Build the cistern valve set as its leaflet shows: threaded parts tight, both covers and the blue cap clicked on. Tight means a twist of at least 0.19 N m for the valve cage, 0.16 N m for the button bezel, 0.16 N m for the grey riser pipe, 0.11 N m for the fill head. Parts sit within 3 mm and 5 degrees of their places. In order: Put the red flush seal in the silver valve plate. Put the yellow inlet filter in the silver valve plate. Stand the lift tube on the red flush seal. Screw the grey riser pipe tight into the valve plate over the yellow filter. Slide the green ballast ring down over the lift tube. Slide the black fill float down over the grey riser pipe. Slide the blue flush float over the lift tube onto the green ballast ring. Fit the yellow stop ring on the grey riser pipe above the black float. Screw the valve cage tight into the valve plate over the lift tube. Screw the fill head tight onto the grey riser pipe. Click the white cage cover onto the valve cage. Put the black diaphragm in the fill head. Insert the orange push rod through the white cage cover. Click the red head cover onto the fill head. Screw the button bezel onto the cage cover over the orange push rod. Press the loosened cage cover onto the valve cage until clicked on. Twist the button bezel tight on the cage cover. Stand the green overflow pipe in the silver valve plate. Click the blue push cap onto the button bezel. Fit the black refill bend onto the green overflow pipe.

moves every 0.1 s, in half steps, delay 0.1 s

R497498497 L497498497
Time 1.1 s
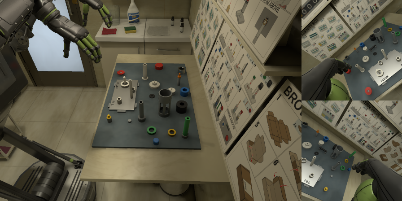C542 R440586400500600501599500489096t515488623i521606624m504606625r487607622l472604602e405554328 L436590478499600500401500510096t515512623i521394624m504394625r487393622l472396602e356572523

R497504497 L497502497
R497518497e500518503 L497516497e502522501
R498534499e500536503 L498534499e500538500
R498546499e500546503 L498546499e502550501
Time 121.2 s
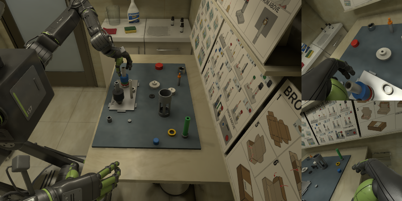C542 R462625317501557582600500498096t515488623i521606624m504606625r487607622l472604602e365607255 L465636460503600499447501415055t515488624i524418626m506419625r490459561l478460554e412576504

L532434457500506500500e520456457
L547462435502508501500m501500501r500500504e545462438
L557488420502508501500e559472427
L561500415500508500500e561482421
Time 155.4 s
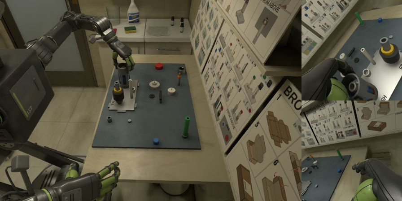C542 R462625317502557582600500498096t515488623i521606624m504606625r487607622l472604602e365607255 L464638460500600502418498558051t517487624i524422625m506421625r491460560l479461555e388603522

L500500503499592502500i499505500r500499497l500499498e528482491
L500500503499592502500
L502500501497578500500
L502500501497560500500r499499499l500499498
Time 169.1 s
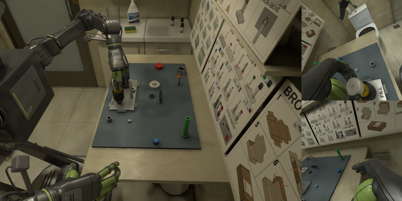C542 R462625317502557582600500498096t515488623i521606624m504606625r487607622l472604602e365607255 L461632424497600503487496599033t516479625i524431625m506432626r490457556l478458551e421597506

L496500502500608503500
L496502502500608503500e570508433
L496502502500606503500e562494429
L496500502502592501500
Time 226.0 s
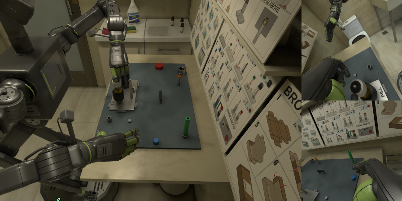C542 R473625347501557582600500498096t515488623i521606624m504606625r487607622l472604602e377607285 L461628425496600500487499599025t517481607i516425608m506456572r490458562l478460557e441582522

L497498503r500500502
Ll500500501
Lr500500502
Lt500501504i500497506m500500505r500501501
Lt502509512i501487514m499495522
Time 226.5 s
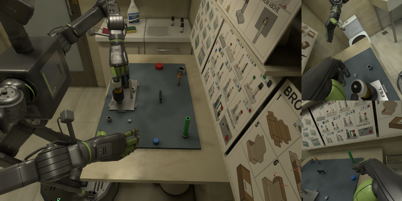C542 R473625347501557582600500498096t515488623i521606624m504606625r487607622l472604602e377607285 L461628425496600500487499599025t517481607i516425609m506456575r490459565l478461559e441582522

Lt501520516i503476516m498472544r500501501
Lt498527512i505475510m499449544
Lt498522505i506483503m499447528
Li505493500m502462509
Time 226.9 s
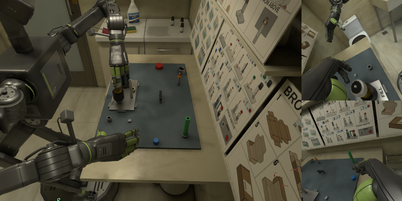C542 R473625347501557582600500498096t515488623i521606624m504606625r487607622l472604602e377607285 L461628425496600500487499599088t516507624i521396625m504412624r490460566l478461559e441582522

Lt499505499m502481501
hold
hold
L503482505500498500500t500496501i500502501m500502500e494488501
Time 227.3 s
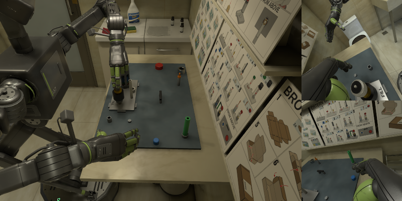C542 R473625347501557582600500498096t515488623i521606624m504606625r487607622l472604602e377607285 L461628425496600500487499599096t515512623i524395624m506394626r490460566l478461559e441582522

L512468510498496499500t500483502i500512501m500512500e492484501
L538476523500492497500
L567494538501490498500t500487501i500511500m500511500
L582510548500490500500t500491500i500510500m500511500
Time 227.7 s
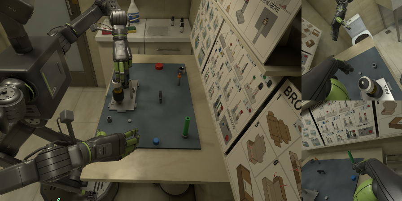C542 R473625347502557582600500498096t515488623i521606624m504606625r487607622l472604602e377607285 L469624429497600500481499598074t515496625i524407626m506406626r490460566l478461559e440582523

L586518549500490500500t500490500i500511500m500512500e504522508
L586520549501490498500t500490500i500511500m500512500e506518502
L585518548501488496500t500491500i500510500m500512500e508518499
L585518548500488497500t500501500i500502500m500504500e511520496
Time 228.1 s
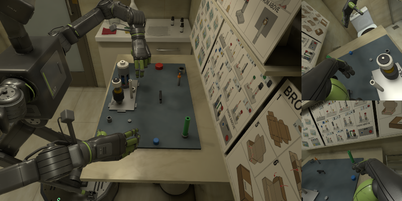C542 R474625347501557582600500498096t515488623i521606624m504606625r487607622l472604602e377607285 L489628439498600500474500596050t515485625i524420626m506420626r490460566l478461559e441587524

L585518548501490498500t500497499i500503499m500503499r500500499l501500499e515518491
L584520549501490498500i500505500m500504500r501500500l501500500e518518487
L585518548501488498500i500505500m500505500r501500500e519516482
L586520549501488498500t499500500i500501500m500501500r500500501e524520476
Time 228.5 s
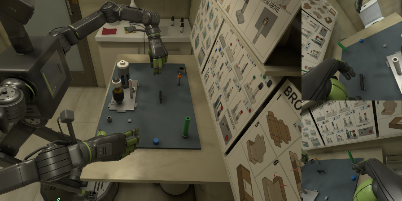C542 R474625347501557582600500498096t515488623i521606624m504606625r487607622l472604602e377607285 L508633450498600500466499594042t515482624i524425626m506425625r491460566l479461559e445591521

L585518548501488496500t500495500i500502500m500502500r499500499e527520473
L584518549501488496500t500497500i500501500m500501500r499500500e529516467
L582518548503490497500i500503500m500503500r500500499e532516457
L574518542503490497500i500501500m500501500r500500501e532518454
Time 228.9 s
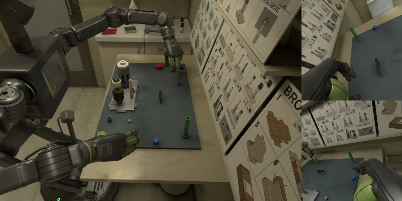C542 R474625347501557582600500498096t515488623i521606624m504606625r487607622l472604602e377607285 L527637460499600501458499591037t515479624i524427625m506427625r490460566l479461559e452595514

L562520535500492497500e529518454
L538522523500494497500i500499500m500499500
L515522510501496498500
L502512504
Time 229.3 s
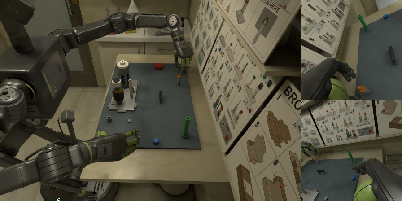C542 R474625347501557582600500498096t515488623i521606624m504606625r487607622l472604602e377607285 L536642465499600501454499589037t515479624i524427625m506427625r490460566l479461560e456599507

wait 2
L499498502
hold
L499500502t500496500i500505500m500505500
L497508500
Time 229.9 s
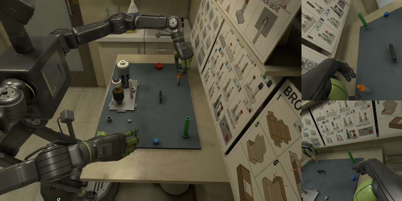C542 R474625347501557582600500498096t515488623i521606624m504606625r487607622l472604602e377607285 L536643465500600501454499589037t515479624i524427625m506427625r490460566l479461560e456599507

L496520499t500496500i500505500m500505500
L497532500t500496500i500505500m500505500
L499536502500498500500i500505500m500505500
L497530500t500497500i500505500m500505500
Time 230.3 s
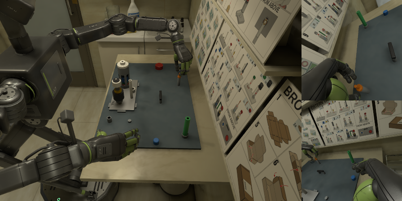C542 R474625347501557582600500498096t515488623i521606624m504606625r487607622l472604602e377607285 L536649464500600501454499589026t515474624i524433626m506434625r490460566l479461560e456602508

L496520502t500496500i500506500m500505500
L497508503i500506500m500505500
Lt500496500i500506500m500505500
Lt500496500i500506500m500505500
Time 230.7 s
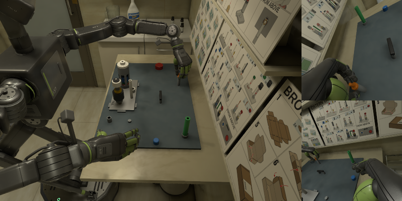C542 R474625347501557582600500498096t515488623i521606624m504606625r487607622l472604602e377607285 L536652464500600501453499588015t515470624i524440626m506440626r490460566l479461560e456604509

Lt500496500i500501499m500501499
Lt500499500i500503499m500502499
L497500503t500495498i499504498m500503498r500500499l500500499
Lt500491497i499507498m500506498r500500497l500500497
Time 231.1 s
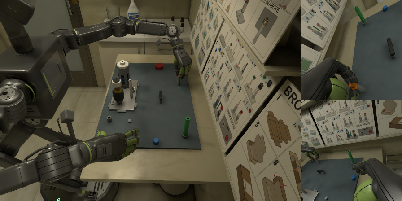C542 R474625347501557582600500498096t515488623i521606624m504606625r487607622l472604602e377607285 L536652464500600501453499588012t515469625i524442626m506441625r490460566l479461559e456604508

Lt501489497i498507498
L499496502m500506498r500500497
L497480503r500500497l501499497
L497460503
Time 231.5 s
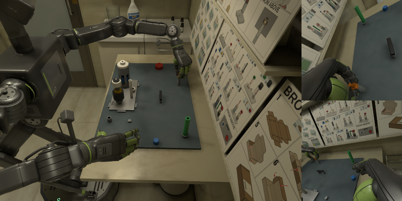C542 R474625347501557582600500498096t515488623i521606624m504606625r487607622l472604602e377607285 L536652464499600501453499588010t515468624i524443626m507442625r490460563l479461557e456603508

L497444503r500500497
L494434501r500500497l500500498e499466492
L478424498e488458508
L457418499r500499497l500500498e473452530
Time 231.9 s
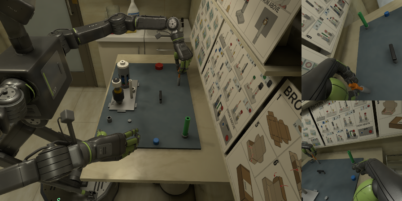C542 R474625347501557582600500498096t515488623i521606624m504606625r487607622l472604602e377607285 L535640464500600501453499588010t515468624i524443626m507442625r490460559l479460554e455596509

L429432499
L406452496
L396464496r500499499l500499499
L394464494e440480562
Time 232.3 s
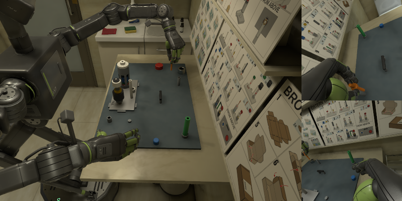C542 R473625347501557582600500498096t515488623i521606624m504606625r487607622l472604602e377607285 L519627463500600502453499588010t515468624i524443626m507442625r490459557l479460552e443589523

L395464493e439480554
L395464493r499499499l500499499e442484546
L396462496e445492543
L396462496e447492537
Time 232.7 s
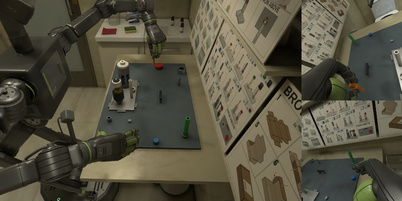C542 R474625347501557582600500498096t515488623i521606624m504606625r487607622l472604602e377607285 L497619462501600502453499588010t515468624i524443626m507442625r490458556l478459551e430586534

L396464496e448492533
L397464494e451496529
L404466495e456496523
L417474495
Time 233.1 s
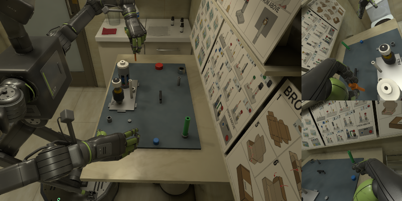C542 R473625347501557582600500498096t515488623i521606624m504606625r487607622l472604602e377607285 L475611461501600502452499588010t515468624i524443626m507442625r490458556l478458551e419585540

L443494498
L472514500
L490514500
hold
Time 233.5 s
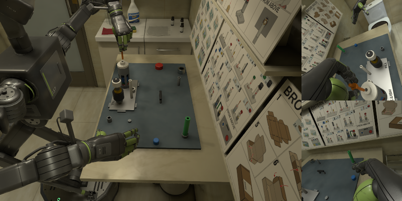C542 R473625347502557582600500498096t515488623i521606624m504606625r487607622l472604602e377607285 L464611460501600502453499588010t515468624i524443626m507442625r490458556l478458551e416586543

hold
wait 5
L500500500
hold
hold
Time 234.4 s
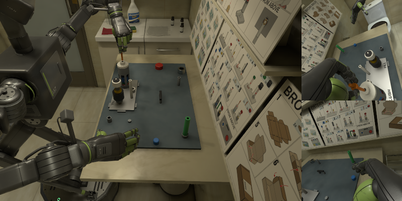C542 R473625347501557582600500498096t515488623i521606624m504606625r487607622l472604602e377607285 L464612460500600502453499588010t515468624i524443626m507442625r490458556l478458551e416586542

hold
L500500500
L500502497502500501500
hold
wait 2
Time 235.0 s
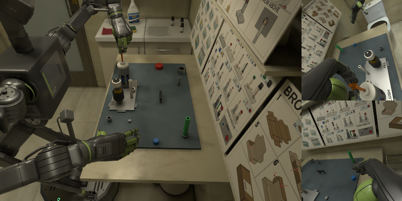C542 R473625347502557582600500498096t515488623i521606624m504606625r487607622l472604602e377607285 L464612459500600502453498588010t515468624i524443626m507442625r490458556l478458551e416586542

L499500502
L499502502
L499506502
L499510502
hold
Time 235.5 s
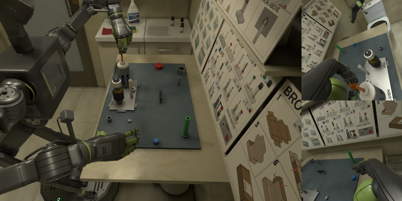C542 R473625347502557582600500498096t515488623i521606624m504606625r487607622l472604602e377607285 L464614459500600502453498588010t515468624i524443626m507442625r490458556l478458551e416586542

L502502501
hold
hold
L499510502
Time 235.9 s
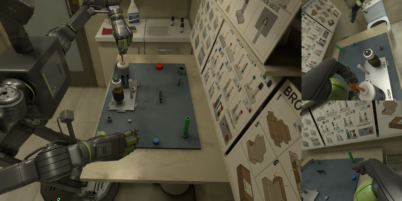C542 R473625347501557582600500498096t515488623i521606624m504606625r487607622l472604602e377607285 L464614459500600502453498588010t515468624i524443626m507442625r490458556l478458551e416586542

L499524502
L499536502
L499542502
L499534502
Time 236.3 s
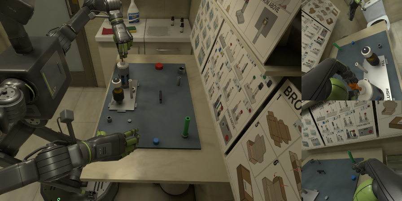C542 R473625347501557582600500498096t515488623i521606624m504606625r487607622l472604602e377607285 L464621460500600502453498588010t515468624i524443626m507442625r490458556l478458551e416590544

L499522502
L499510502
hold
Lt501489496i499505498r500499500
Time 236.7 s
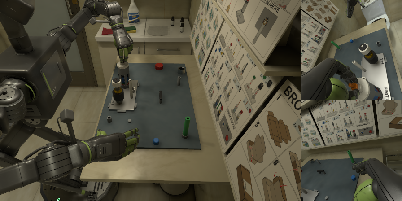C542 R473625347501557582600500498096t515488623i521606624m504606625r487607622l472604602e377607285 L464625460500600502453498588010t515468624i524443626m507442625r490458556l478458551e416591544

hold
Lt501492498i500504499m499504498
L500500500500498500500t500497500i500501500m500501500
Lt500501500i500499500m500499500r500501500
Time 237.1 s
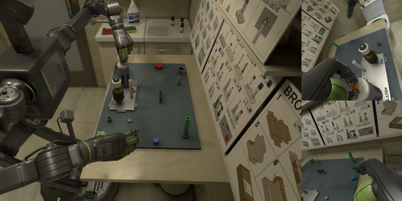C542 R473625347501557582600500498096t515488623i521606624m504606625r487607622l472604602e377607285 L464625460500600502452498588011t516468624i524442626m506442625r490457556l478458551e416591544

L499498502t500503500i499497500m501497500
L500492503t500505500i500495500m500494500e497494500
L500476503500502500500t500517500i500483499m500482499r500501502l500502504e498484496
L502462504t500527500i500473500m500474500r500501506l500501503
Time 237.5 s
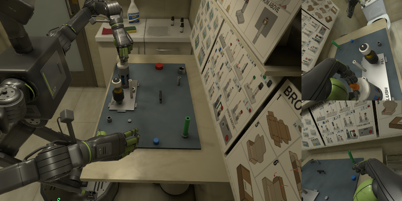C542 R473625347502557582600500498096t515488623i521606624m504606625r487607622l472604602e377607285 L464622460500600502452498588024t515474624i524436626m507435625r490458557l478459551e415589544

L518464519t500521500m500476500r500501506l501502506
L537476540t500511500i499485500m500486500l501501503
L553508558r500500502l500500502
L563540566r500500502l500500502
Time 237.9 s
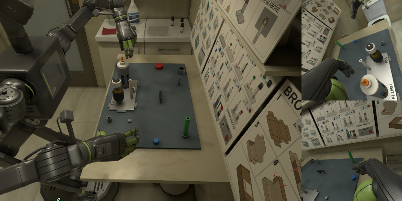C542 R473625347502557582600500498096t515488623i521606624m504606625r487607622l472604602e377607285 L471619467500600502453498588068t515495625i523412626m507412625r490459562l478461556e415590544

L564556570r500500502
L564556570498500499500r500500502
L564554570r500500502l501500502
L563554569e508514499
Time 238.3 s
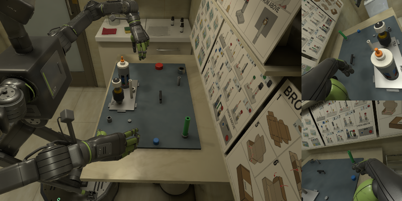C542 R473625347502557582600500498096t515488623i521606624m504606625r487607622l472604602e377607285 L486631482499600501453499588068t515495625i523412626m507411625r490459565l478461558e416597545

L563556566501500498500
L564554567
L563554569
L563554569
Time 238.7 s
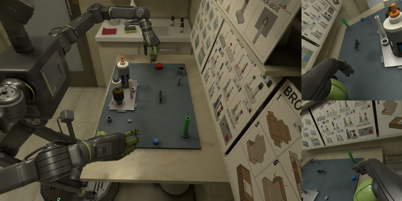C542 R473625347502557582600500498096t515488623i521606624m504606625r487607622l472604602e377607285 L500643497499600501453498588068t515495625i523412626m507411625r490459566l479461559e421600544

L558552562
L548548552
L530540532
L513530516e511506493
